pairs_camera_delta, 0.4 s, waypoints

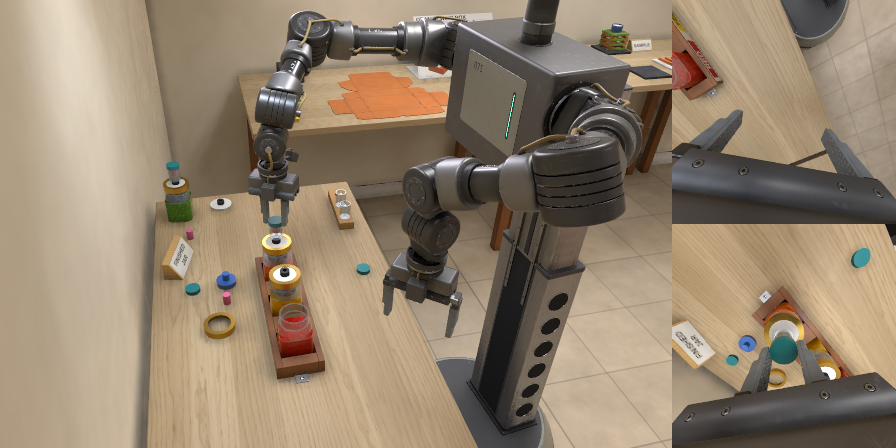R -147 -12 1386, -2 83 56, 97 15 -20, 36. L 152 174 1054, -1 82 57, 89 27 -37, 110. Base. Camera 1832, 1 -82 -57

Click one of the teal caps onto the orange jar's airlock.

R: position x=+1 y=+2 z=+2 rotation rx=+0.4 ry=+0.3 rz=-0.4 grip=-10 | L: position x=+0 y=+0 z=+0
